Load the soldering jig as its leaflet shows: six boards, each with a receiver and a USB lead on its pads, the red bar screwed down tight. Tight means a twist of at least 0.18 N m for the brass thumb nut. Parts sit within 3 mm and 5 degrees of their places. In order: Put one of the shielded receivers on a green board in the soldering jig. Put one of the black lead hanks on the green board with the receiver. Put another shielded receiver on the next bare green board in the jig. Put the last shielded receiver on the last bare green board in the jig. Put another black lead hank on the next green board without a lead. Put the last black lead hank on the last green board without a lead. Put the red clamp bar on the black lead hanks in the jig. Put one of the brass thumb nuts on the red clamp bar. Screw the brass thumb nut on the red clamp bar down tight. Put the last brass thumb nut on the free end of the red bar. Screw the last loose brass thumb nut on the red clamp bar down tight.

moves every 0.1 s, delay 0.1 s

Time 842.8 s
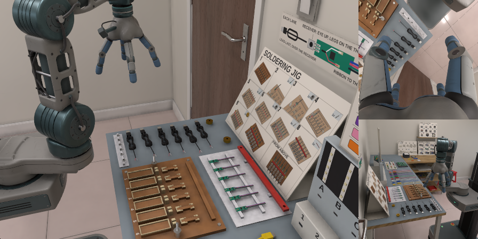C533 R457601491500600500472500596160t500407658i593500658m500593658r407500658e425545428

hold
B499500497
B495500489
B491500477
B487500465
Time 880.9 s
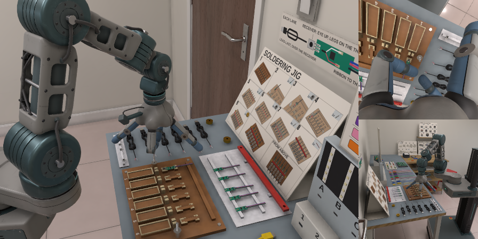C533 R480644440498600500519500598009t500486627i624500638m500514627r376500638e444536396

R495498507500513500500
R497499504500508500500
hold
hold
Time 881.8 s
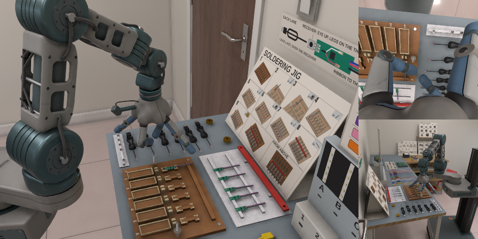C533 R478643444498600500541500591017t500481636i622500640m500518634r378500640e443535397

Rt500441508i477500513m500561510r523500513
Ri486500507m500535500
Rt500485497m500517497
hold
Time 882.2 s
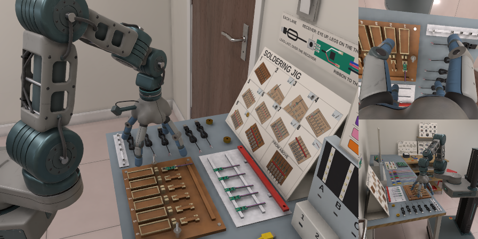C533 R478643444498600500541500591156t500411659i596500657m500586659r404500657e443535397

hold
R497500504500506500500t500512500i487500500m500490499r512500500
R494500507500513500500r512500500e500502502
R490501512500520500500t500511499i490500499m500490499r510500499e499502504
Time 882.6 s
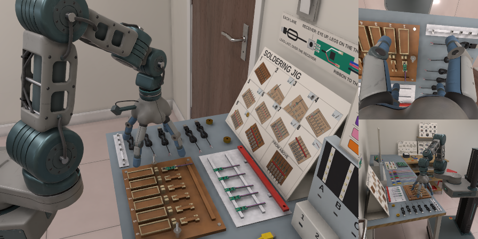C533 R477643444498600500544500590160t500410658i591500658m500590658r409500658e443535397

R487500515500526500500t500511499i490500499m500489499r510500499
R485501519500531500500t500512500i489500500m500488500r511500500
R484501520500534500500t500513500i488500500m500488500r512500500
R484500520500535500500t500513500i488500500m500488500r512500500
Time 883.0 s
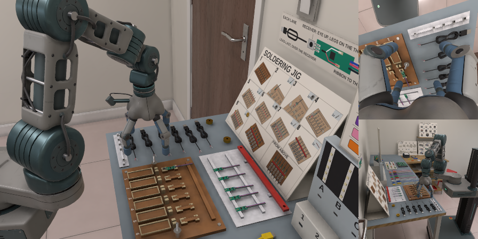C533 R472643451499600500574500568129t500427657i576500657m500575657r424500658e442536400

R484500520500535500500t500512500i488500500m500488500r511500500
R484501520500534500500t500512500i488500500m500488500r512500500
R484501520500534500500t500512500i488500500m500488500r512500500
R484501520500535500500t500512500i488500500m500488500r512500500
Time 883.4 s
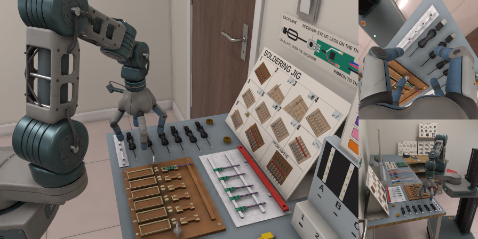C533 R465643459500600500597500522099t500443657i561500658m500561657r438500658e441536406

R484501519500535500500t500512500i488500500m500488500r512500500
R486503517500533500500t500512500i488500500m500488500r512500500
R488506514500530500500t500512500i488500500m500488500r512500500
R491513512500521500500t500511500i488500500m500488500r513500500
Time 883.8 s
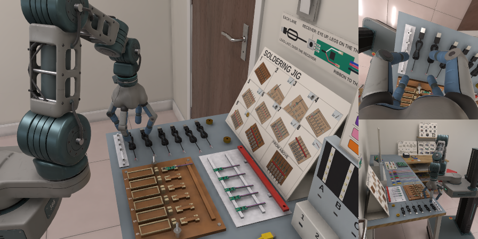C533 R459644468500600500596500472069t500459657i547500658m500546658r452500658e439536413

R493518509500512500500t500505500i487500500m500488500r513500500
R496519505i497500499m500498499r503500499
R498516501t500506499i493500498m500493498r507500498
R499509500t500502499i497500499m500497499r503500499
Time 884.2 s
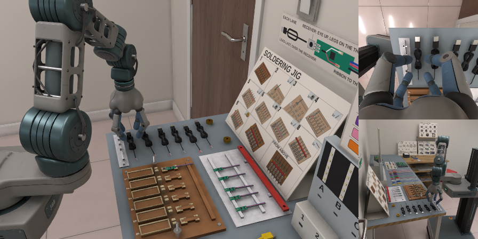C533 R456651472500600499588500452047t500468657i534500658m500534657r466500658e440538420

Rt500504498i491500498m500492498r509500498
Rt500498501i499500501m500499501r501500501
Rt500502500i499500500m500499500r502500500
R501501500t500505499i494500498m500494498r506500498
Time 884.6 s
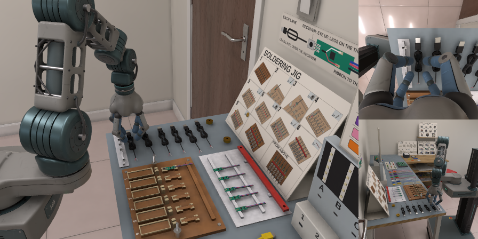C533 R456653472500600500588500452038t500471656i528500656m500529656r472500656e440538422

R501507500t500499501i502500501m500501501r499500501
R500512500500499500500t500496501
R500512500i504500502
R500509500500499500500
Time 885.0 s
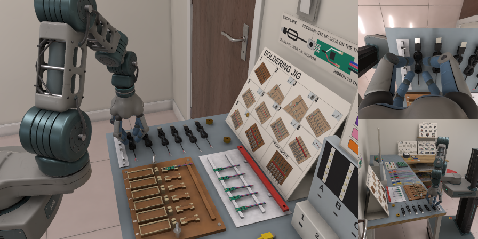C533 R456656472500600500588500453038t500471657i529500657m500529657r472500657e441539423

R500505500
hold
hold
hold
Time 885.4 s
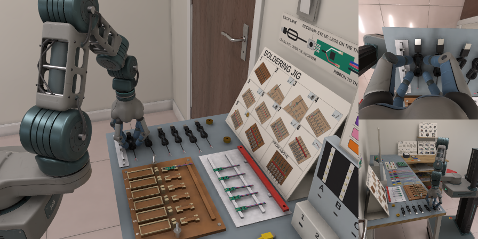C533 R456658472500600500588500453042t500469657i530500658m500530657r470500658e441540425

Rt500505500i495500500m500495500r505500500
hold
Rt500505500i495500500m500495500r505500500
Rt500505500i495500500m500495500r505500500
Rt500502499i496500498m500497498r504500498
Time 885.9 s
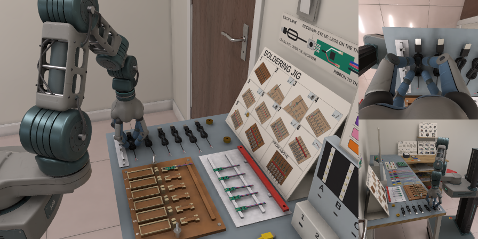C533 R456658472500600500588500453032t500475658i526500658m500526658r474500658e441540425

Rt500504498i492500496m500492496r508500496
hold
Rt500505498i492500497m500493497r508500497
Ri493500498m500493498r507500498
R500498500t500504498i492500497m500492497r509500497
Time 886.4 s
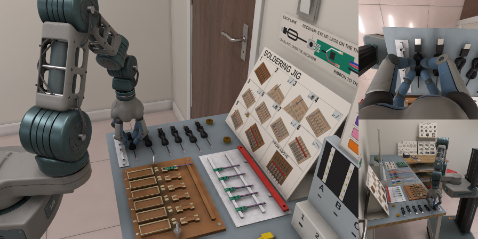C533 R456658472500600500588500453025t500478656i521500656m500522656r478500656e441540425

R500493500t500505498i491500496m500491496r510500496
R500484500t500506498i490500496m500490496r511500495
R500473499t500507497i488500495m500488495r512500494
R501470496500497500500r513500494
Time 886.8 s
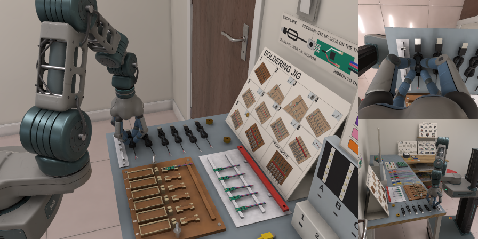C533 R456655472500600500588500453025t500478656i521500656m500522656r478500656e440539423

R503473491500493500500i488500494
R505481484500485500500
R507490478500476500500
R508496474500470500500
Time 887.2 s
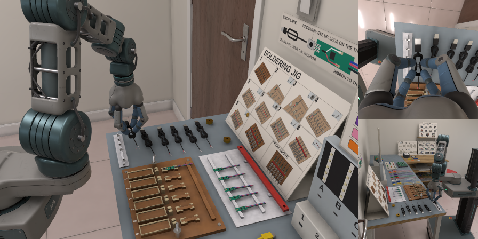C533 R457644468500600500593500464024t500478656i521500656m500521656r479500656e438535413

R509499471499468500500
R509500469499468500500
R510500469500468500500
R510500469500468500500
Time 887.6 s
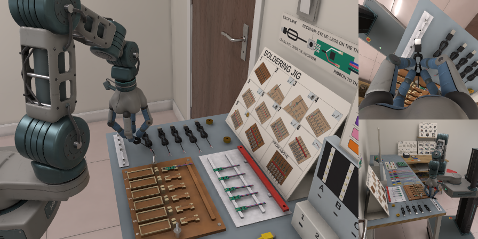C533 R460643456500600500600500509024t500478656i521500656m500521656r479500656e438534403

R509500470499468500500
R509500470499468500500
R510500469499468500500
R509500471500469500500
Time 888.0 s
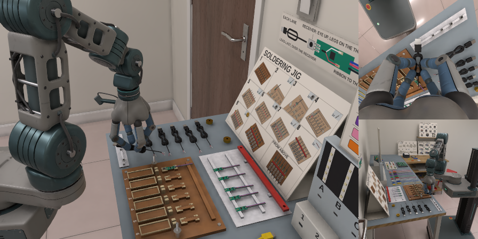C533 R464643444500600500587500549024t500478656i521500656m500521656r479500656e436533393

R507502475500471500500
R506506481499476500500
R505511486499484500500
R503514490500492500500
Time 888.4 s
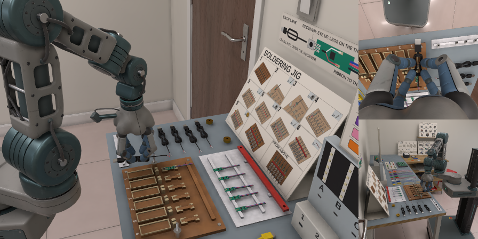C533 R467644432500600500555500584024t500478656i521500656m500521656r479500656e435533386

R502514494500497500500
R501510497
hold
hold
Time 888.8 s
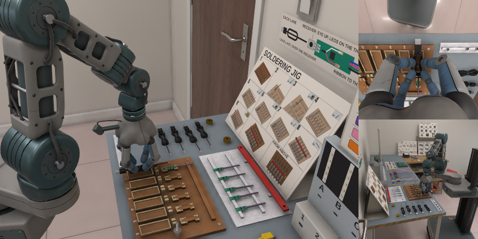C533 R468649429500600500548500588024t500478656i521500656m500521656r479500656e437534388

hold
R500505500
R500509500500501500500
R500509500
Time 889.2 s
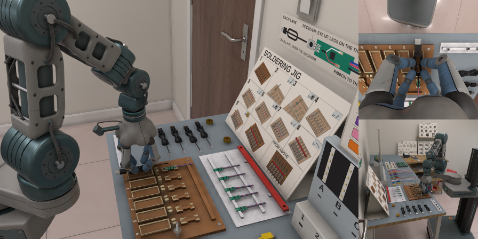C533 R468650429500600500548500588024t500478656i521500656m500521656r479500656e438534389

R500507500
hold
hold
R500500500
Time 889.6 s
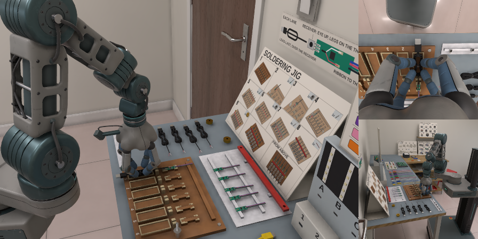C533 R468653429500600500549500587024t500478656i521500656m500521656r479500656e439534391

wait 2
Rt500504498i492500496m500492496r509500496
Rt500499500i499500499m500499499r501500499
Rt500496501i505500501m500504501r496500501
Rt500495501i506500501m500505501r495500501
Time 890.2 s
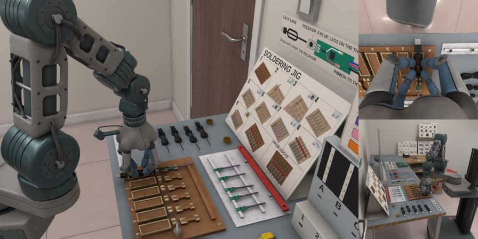C533 R468653429500600500549500587025t500477656i521500656m500522656r478500656e439534391

Rt500496501r494500501
R500499500t500499501r497500501
R500496500
R500494500
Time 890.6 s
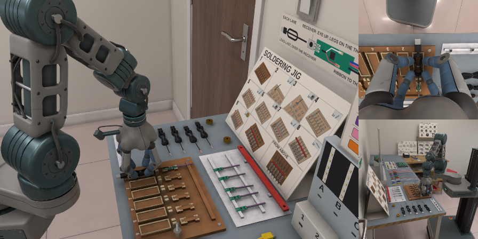C533 R468653429500600500549500587034t500473657i527500657m500526657r473500658e439534391

R500494500
R500494500
hold
hold
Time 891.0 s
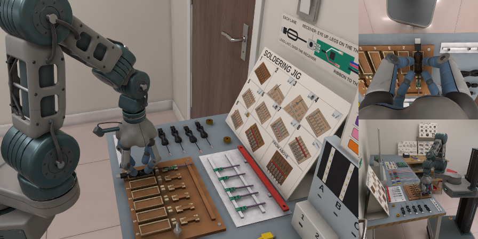C533 R469650429500600500549500587034t500474658i527500657m500526657r473500658e438534389

R500500500
hold
R500498500t500506500i496500501m500496501r506500500
R504491500
R511485501t500505500i495500500m500495500r506500500
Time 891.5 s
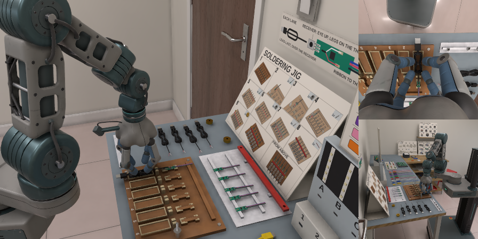C533 R468650429500600500549500587032t500475658i526500657m500526657r474500658e438534389

R527486503499500503500t500502499i497500499m500497499r503500499
R543491506498500505500t500505498i492500497m500492497r508500497e527509514
R555497507498499506500t500501500i497500500m500498500r501500500
R559500506498500506500
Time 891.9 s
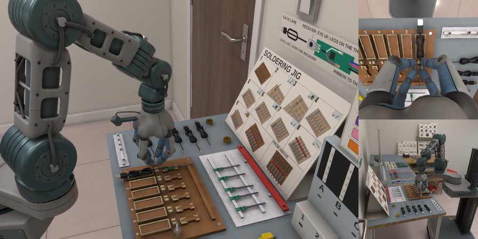C533 R482644431495600498549504587017t500482657i519500656m500519656r482500656e442535390

R560501508498500506500
R561501508498500506500
R560500507498500506500
R557502507498500505500
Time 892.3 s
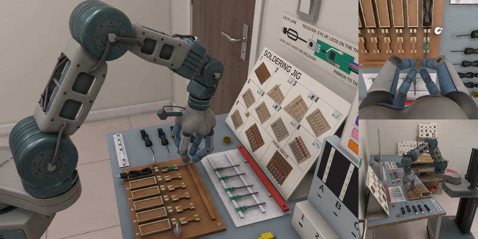C533 R508644433484599496548512587019t500481657i519500658m500519657r481500658e462544400

R545509507499499503500
R531516505499500502500
R517517503
R507515502
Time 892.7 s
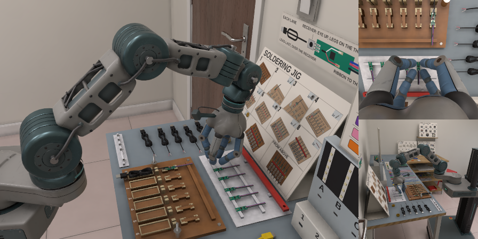C533 R525649435478597494547517587020t500481657i519500658m500519657r481500658e479558408

R502508501
hold
hold
hold
hold
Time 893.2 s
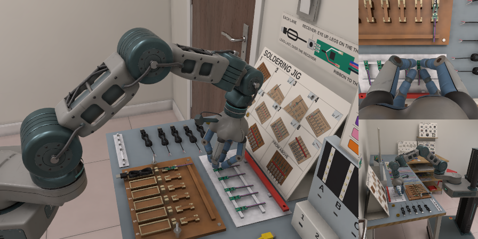C533 R526652435479597494547516587020t500481657i519500658m500519657r481500658e481560409

R499506501500499500500
R499511501
R500511501
R500508500
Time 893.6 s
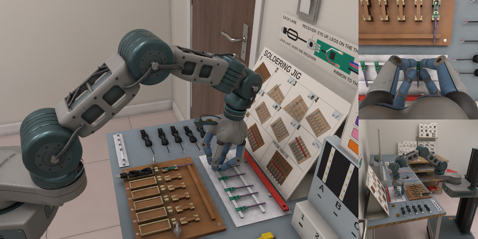C533 R526655435479597493546516587020t500481657i519500658m500519657r481500658e481561409

R500504500
hold
hold
Rm500497500r503500500
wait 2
Rm500497500r503500500
